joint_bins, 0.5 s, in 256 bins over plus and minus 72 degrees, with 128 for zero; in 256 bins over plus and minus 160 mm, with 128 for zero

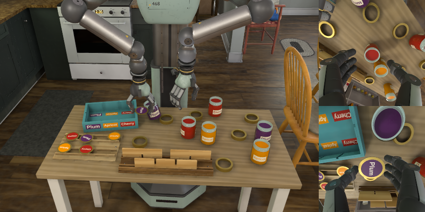R joints 87 23 -126 113 -55 -16 78, 384 -111 921, 0 2 -100, -12 99 2, 62, tips 0 -41 145, 23 37 147, 0 39 146, -23 37 147. L joints 87 25 -112 115 -70 -12 126, 402 94 986, 0 0 -100, -61 79 0, 75, tips 0 47 145, 23 -46 147, 0 -46 147, -23 -45 147. Torso joints 912. Base. Camera 1536 79 1703, -83 -8 -55, -8 100 -2

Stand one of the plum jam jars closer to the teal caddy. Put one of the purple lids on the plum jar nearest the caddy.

130 111 125 141 128 122 99 121 128 128 128 128 128 128 128 128 128 128 128 128 128 128 128 128 128 128 128 151 128 128 128 128 128 128 128 128 128 128 128 128 128 128 128 128
